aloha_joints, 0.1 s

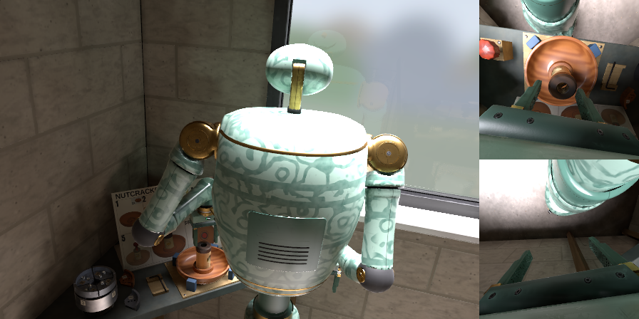R joints -25 4 -18 109 25 -98 49, 179 -157 39, 0 1 -100, 0 100 1, 110. L joints -15 28 -15 124 67 -125 100, 234 259 142, -3 -1 -100, -47 88 1, 66. Torso joints 505. Base. Camera -941 53 953, 92 8 -38, 11 -99 5
[-0.256, 0.495, -0.256, 2.172, 1.177, -2.186, 1.740, 0.60, -0.444, 0.061, -0.323, 1.899, 0.436, -1.715, 0.852, 1.00, 0.505, 0.000, 0.000, 0.000]

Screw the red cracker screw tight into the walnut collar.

[-0.170, 0.428, -0.386, 2.202, 1.155, -2.319, 1.814, 0.60, -0.444, 0.061, -0.322, 1.899, 0.437, -1.715, 0.852, 1.00, 0.504, 0.000, 0.000, 0.000]
